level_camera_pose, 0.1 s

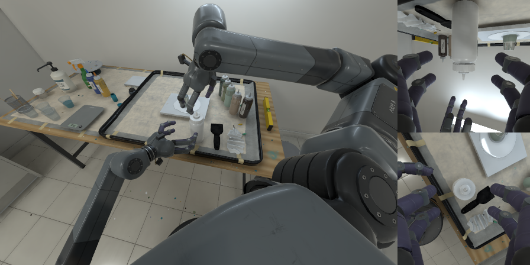R -12 342 468, -14 95 28, 61 -14 78, 90, tips 22 -55 176, 22 54 176, -22 54 176, -22 -55 175. L -72 476 402, 54 34 77, -82 0 57, 104, tips 22 62 176, 22 -62 176, -22 -62 176, -22 63 176. Camera 1403, 0 76 65, 100 0 0
R497585367486595528561486578090t500500500i500500500m500500500r500500500 L482619351554534577418500557104t500500500i500500500m500500500r500500500

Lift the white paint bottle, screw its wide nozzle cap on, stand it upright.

done
